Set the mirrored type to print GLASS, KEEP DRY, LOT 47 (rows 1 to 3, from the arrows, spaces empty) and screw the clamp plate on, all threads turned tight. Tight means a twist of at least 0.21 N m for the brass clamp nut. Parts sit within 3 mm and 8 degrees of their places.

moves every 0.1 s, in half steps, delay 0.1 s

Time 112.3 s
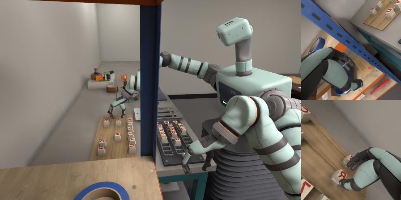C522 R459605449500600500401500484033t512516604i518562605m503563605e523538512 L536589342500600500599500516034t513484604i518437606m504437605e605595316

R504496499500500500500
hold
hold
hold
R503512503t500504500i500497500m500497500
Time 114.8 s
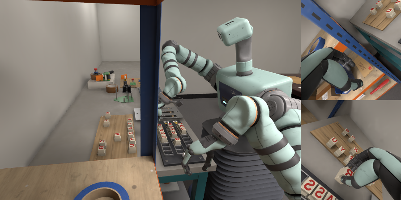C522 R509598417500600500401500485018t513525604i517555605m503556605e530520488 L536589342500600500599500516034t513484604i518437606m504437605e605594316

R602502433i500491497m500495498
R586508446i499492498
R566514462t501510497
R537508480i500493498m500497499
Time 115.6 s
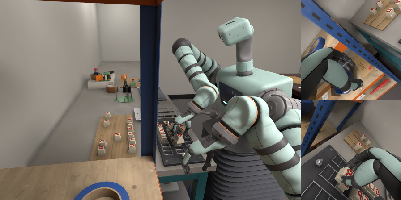C522 R535601400500600500401500484018t513524604i518554605m503555605e540517464 L536589342500600500599500516034t513484604i518437606m504437605e604594316

R502514502t501514496i500491498m501496499
R500528502498502500500t502517495i500489497m501494498
R500530502t502517495
R499524504t502516495m500494498
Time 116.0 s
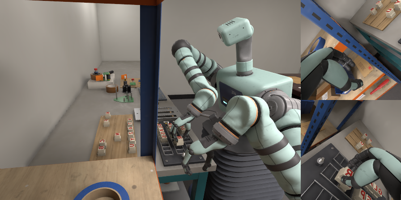C522 R534604400500600499401500485017t512525604i518554605m504555605e539519463 L536589342500600500599500516034t513484604i518437606m504437605e605594316

R501518504t501514496i499491497m500495498
R503512503t501512497i499492498
R502506500t501511497i499493498m500496499
Rt501510497i499494498m500497499
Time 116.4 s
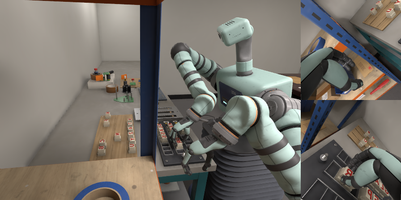C522 R534609400500600499401500485017t513525604i518554605m504555605e538522462 L536589342500600500599500516034t513484604i518437606m504437605e604594316

R502498502t501509498
Rt501508498i500495498
Rt501506499i500496499m500498499
R502500502t500502500i500499500m500499500
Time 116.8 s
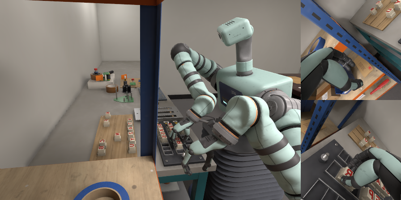C522 R534610400500600499401500485018t513524604i518554605m504555605e538523462 L536589342500600500599500516034t513484604i518437606m504437605e604594316

Rt500499500i500501500m500501500
R502498502i500501500m500502500
R502494502t500498500i500502500m500502500
R502486502t500498500i500503500m500503500
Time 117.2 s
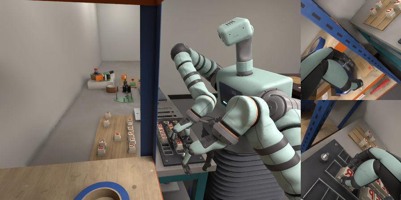C522 R534610400500600499401500485021t513522605i518556605m504556605e538523462 L536589342500600500599500516034t513484604i518437606m504437605e604594316

R502478502t500494500i500506500m500506500
R502468502i500506500
R493460503
R449468509500504502500
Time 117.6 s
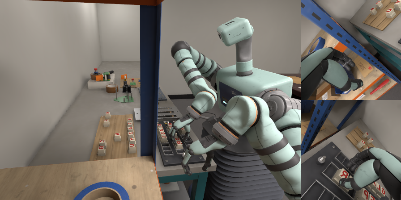C522 R534605400500600499401500485031t512518605i518561605m504562605e539520463 L536589342500600500599500516034t513484604i518437606m504437605e604594316

R400480514500506500500
R377490517500506500500
R373496518500504500500
R375500518500504500500
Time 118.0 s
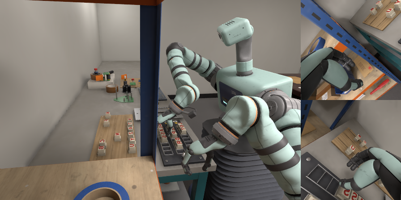C522 R512602402500600499401500489033t512517605i518563605m504563605e533523471 L536589342500600500599500516034t513484604i518437606m504437605e604594316

R379502517500506502500
R394510515502506502500
R417518512
R455514508
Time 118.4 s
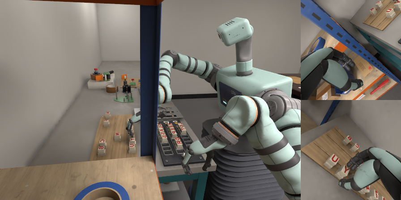C522 R487604405501600501400501492033t512517605i518563605m504563605e527532476 L536589342500600500599500516034t513484604i518437606m504437605e605594316

R487504503
hold
hold
hold
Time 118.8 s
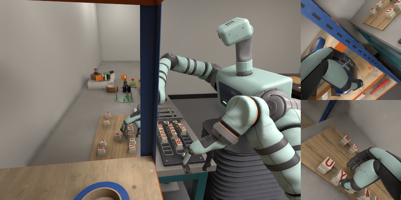C522 R483605406500600500400500492033t512517605i518563605m504563605e526536476 L536589342500600500599500516034t513484604i518437606m504437605e605594316

hold
R504512501500498500500t500506500i500495500m500495500
R504526501500496500500
R503524503500496500500t500506500i500495500
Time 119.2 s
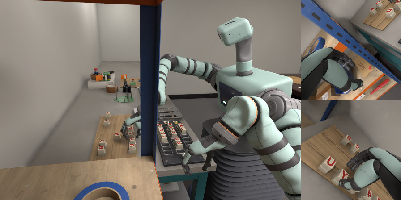C522 R484607405500600501400500491029t513519605i518561605m504561605e526537476 L536589342500600500599500516034t513484604i518437606m504437605e605594316

R502514502t500505500i500495500m500495500
R502506502t500504499i500497499m500499500
R503498503t501516495i499490497m500495498
R503482503t503527489i499483494m500492497
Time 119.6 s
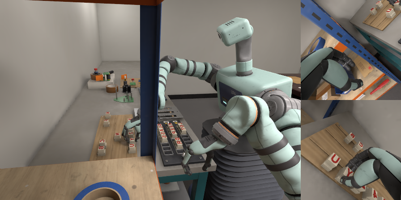C522 R484611405500600501401500490020t513524604i518556605m504557605e525539476 L536589342500600500599500516034t513484604i518437606m504437605e605594316

R502466502t504529487i499481493m500490496
R502452502i500480493m500490496e507474504
R508446500t503526489i500481493
R543454491498498500500t503524490i499482494m500491497
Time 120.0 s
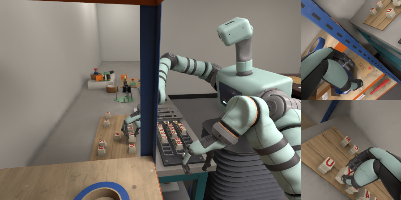C522 R484603405500600501401500490016t513527604i518555605m503556605e526536477 L536589342500600500599500516034t513484604i518437606m504437605e605594316

R577470485t502521492i498486495m500492497
R597482479500498500500t502517494i499488496m500494498
R606490477502496500500t502513496i500490497m500496499
R608494476500496500500t502511497i500492498
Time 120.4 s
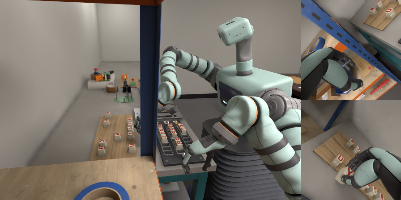C522 R501598401500600500401500488016t512526604i518555605m503556605e530527475 L536589342500600500599500516034t513484604i518437606m504437605e605595316

R608496476500496500500t501509497i500493498m500497499
R608500478t501509497i500494498
R603504479500496498500t501508497
R588508481t501511497i499493498
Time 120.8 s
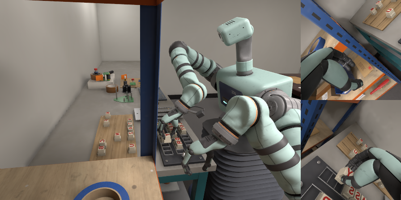C522 R524598396499600500401499486018t513525604i518555605m503556605e536521467 L536589342500600500599500516034t513484604i518437606m504437605e605594316

R567512487t502516495i499490497m501495498
R536508494t502521493i499487496m501493498
Rt502522492i500486495
R502498502i500485495
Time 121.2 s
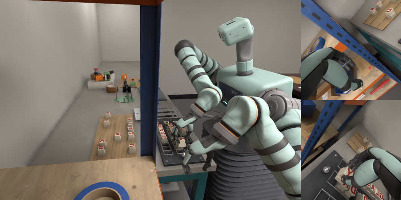C522 R536601393500600500401500485017t513526604i517555605m504555605e542519459 L536589342500600500599500516034t513484604i518437606m504437605e604594316

Rt502520493i500486495m500493497
Rt502517494i499488496
Rt502515495i499489497m500494498e489514504
Rt502514495i499491497m500495498e478530505
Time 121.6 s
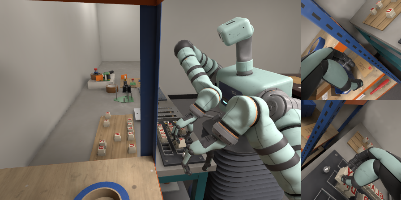C522 R536601393500600500401500484017t512526604i518555605m504555605e542519459 L536589342500600500599500516034t513484604i518437606m504437605e605594316

R502502502500498502500t501513497i500492498m500496499e474540504
R502518502501498504500t501512497e481542496
R504530501503500505500e487544487
R504528501t501511497i500493498e488542491
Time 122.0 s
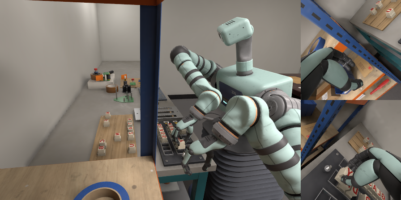C522 R535604393498600501401499484017t513525604i518555605m504556605e538526460 L536589342500600500599500516034t513484604i518437606m504437605e605594316

R503522503t501509497i500494498m500497498e489536493
R503516503500500502500t501508498m500497499e493526496
R503516503i499495499e495522495
Rt501510497i499494498e498508498
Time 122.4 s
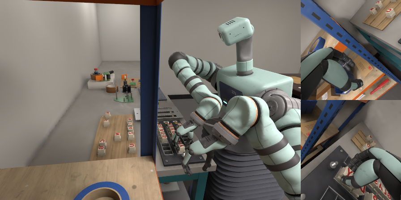C522 R536609393497600502401498484018t513525604i518555605m504556605e536533459 L536589342500600500599500516034t513484604i518437606m504437605e605595316

Rt501514496i499492498m500495499
Rt501513496m500495498
Rt501513496i500491498
R502498502t501509498i500494499m500497499
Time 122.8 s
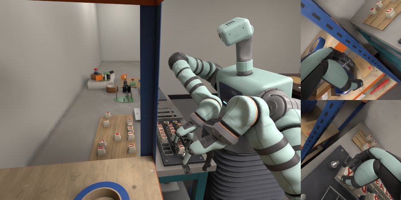C522 R536610393497600502401497484017t512525604i517555605m504555605e536533458 L536589342500600500599500516034t513484604i518437606m504437605e605594316

R502500502t500502500i500499500m500499500
R502500502t500499500i500501500m500501500
R502498502t500499500i500502500m500502500
R502494502t500498500i500502500m500503500
R502486502t500498500i500503500m500503500
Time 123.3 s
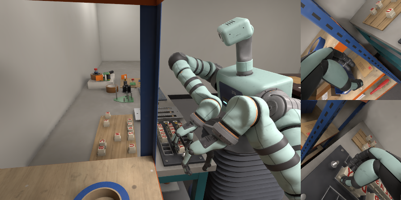C522 R536610393497600502401497484021t512523605i518557605m504557605e536533458 L536589342500600500599500516034t513484604i518437606m504437605e605594316

R502476502t500493500i500506500m500506500
R502464502i500505500m500504500
R487460511
R444470537
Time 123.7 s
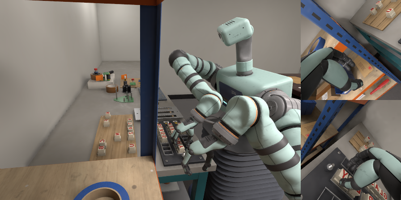C522 R535604393497600502401497484032t512518605i518562606m504562605e536530459 L536589342500600500599500516034t513484604i518437606m504437605e605594316

R406484563498500498500
R391492573
R391496573
R391496572500500500500
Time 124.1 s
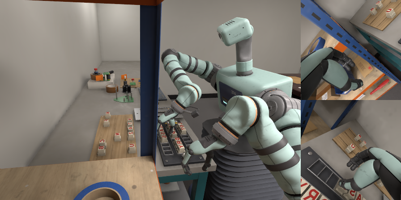C522 R515602406498600501401499484033t512516604i518563606m504562605e528531476 L536589342500600500599500516034t513484604i518437606m504437605e604594316

R391496572
R391500572498500500500
R396504569
R410514559
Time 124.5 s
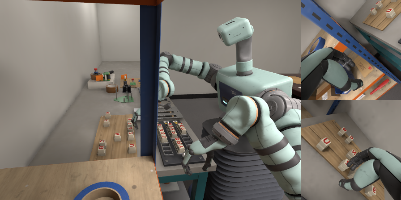C522 R491602421500600500401500484033t512516604i518563606m504562605e523537495 L536589342500600500599500516034t513484604i518437606m504437605e605595316

R434520546500500500500
R468510525
R492500506
R502496500
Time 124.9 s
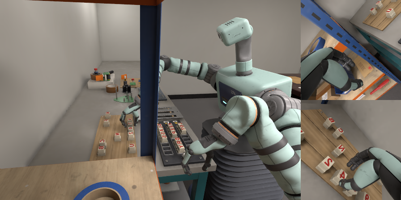C522 R479605429500600500401500483033t512516604i518563606m504562605e521542503 L536589342500600500599500516034t513484604i518437606m504437605e605595316

hold
hold
R503512503t501502500i500498500m500499500
R503526503500502500500t501506500i500494500m500495500
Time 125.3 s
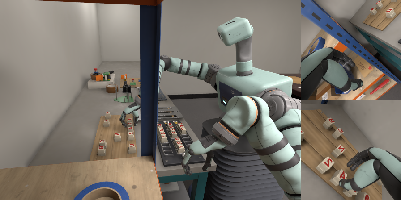C522 R479606429500600500401500484033t512516604i518563606m504562605e521542503 L536589342500600500599500516034t513484604i518437606m504437605e605595316

R504524501
R502514500t500505500i500494500m500495500
R502506502t500504500i500496500m500495500
R503498503t500509498i500493498m500497499
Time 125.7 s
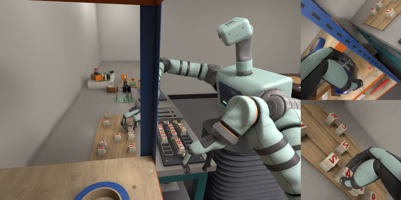C522 R479611429500600500401500484022t513522605i518556606m504557605e521545502 L536589342500600500599500516034t513484604i518437606m504437605e605595316

R503482503t502521493i499486495m500493497
R502466502t503529487i499480492m500491496
R502452500t503526490i499483494m500492497
R508446500t503524490
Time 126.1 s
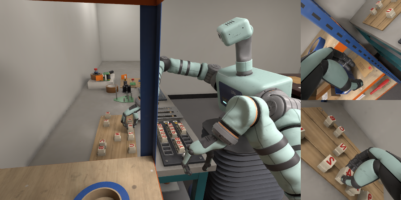C522 R479606429500600500401500484016t513526604i517554605m504555604e521544503 L536589342500600500599500516034t513484604i518437606m504437605e605595316

R543454493t502522491i500484494
R581468486t502519493i500486495m500494498
R605482479t501515495i500489496m500495498
R612490476t501512496i500491497m500496499
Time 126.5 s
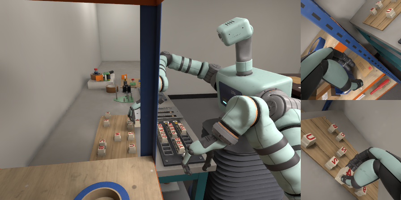C522 R491598426499600500401499484016t513525604i517554605m504555605e523537503 L536589342500600500599500516034t513484604i518437606m504437605e605595316

R614494477t501510497i500492498m500497499
R614496479t501509497i500493498
R614498479t501510497i500492498
R616500477t501512497i500491498m500496499
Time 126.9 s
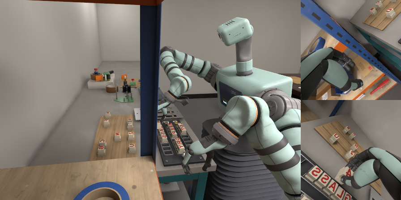C522 R515598421499600500401499484017t513525604i518554605m504555605e525529496 L536589342500600500599500516034t513484604i518437606m504437605e605595316

R616502477t501516495i499488496m500495498
R612504478t502517495
R594510483m500494498
R571514487t502516495
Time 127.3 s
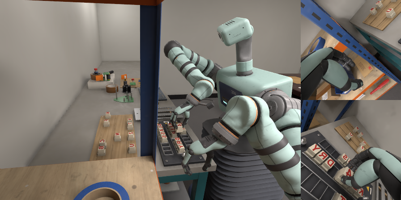C522 R539599416499600500401499484017t513525604i517554605m503555605e531521480 L536589342500600500599500516034t513484604i518437606m504437605e605594316

R538508494498498498500
R515502499t501515496i500490497m500496499
Rt501514496
Rt501513496i500491497
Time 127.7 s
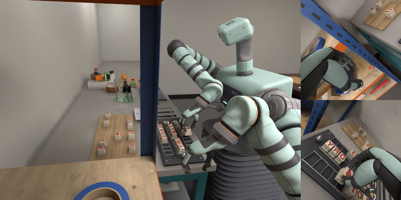C522 R546601415500600500401500484017t513524604i517554605m503555605e534519473 L536589342500600500599500516034t513484604i518437606m504437605e604594316

R500498502t501512497i500492498m500497499
R500512502500502502500t501510497i500493498
R502528500498504502500
R502530500498502502500t501509498i500494498
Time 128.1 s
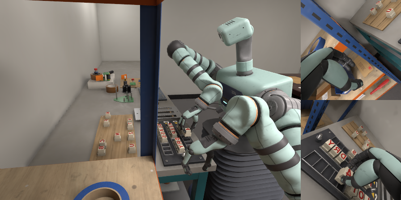C522 R546603415499600500401499485017t512524604i518554605m503555605e534520472 L536589342500600500599500516034t513484604i518437606m504437605e605594316

R502524502m500498499
R501518504i500493498m500497499
R502514502t501510497
Rt501511497
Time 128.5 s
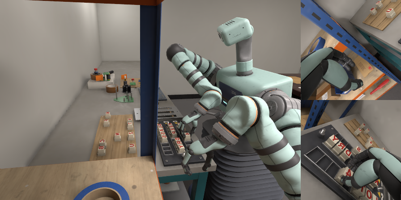C522 R546609415499600499401499485018t512524604i518554605m503555605e534524469 L536589342500600500599500516034t513484604i518437606m504437605e605594316

R502500502
hold
hold
R502500502t501508498i499495499m500498499
